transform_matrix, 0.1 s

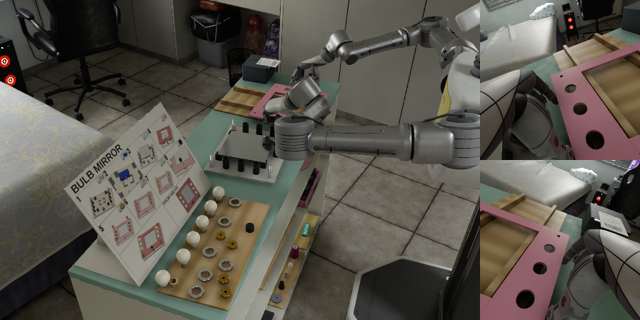R 618 -440 851, 4 31 -95, 99 -10 0, 54, tips 11 3 134, 15 99 135, 7 47 80, -11 43 71. L 637 -153 851, 0 -31 -95, -100 2 0, 54, tips 11 -3 134, 15 -99 136, 7 -47 80, -11 -43 71. Base. Camera 242 1255 1740, 29 -76 -59, -93 -36 -1
right matrix: 0.098 0.995 0.037 0.618 0.946 -0.104 0.306 -0.440 0.309 0.005 -0.951 0.851; gripper: 0.054; thumb: 0.011 0.003 0.134; index: 0.015 0.099 0.135; middle: 0.007 0.047 0.080; ring: -0.011 0.043 0.071
left matrix: -0.018 -1.000 -0.005 0.637 -0.951 0.019 -0.307 -0.153 0.307 -0.001 -0.952 0.851; gripper: 0.054; thumb: 0.011 -0.003 0.134; index: 0.015 -0.099 0.136; middle: 0.007 -0.047 0.080; ring: -0.011 -0.043 0.071
base: 0.000 0.000 0.000

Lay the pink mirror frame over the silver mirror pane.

right matrix: 0.096 0.995 0.037 0.618 0.945 -0.103 0.311 -0.436 0.313 0.005 -0.950 0.851; gripper: 0.053; index: 0.016 0.099 0.135
left matrix: -0.021 -1.000 -0.005 0.635 -0.950 0.022 -0.311 -0.156 0.311 -0.002 -0.950 0.852; gripper: 0.052; thumb: 0.011 -0.005 0.134; index: 0.016 -0.098 0.136; middle: 0.007 -0.047 0.077; ring: -0.011 -0.044 0.068
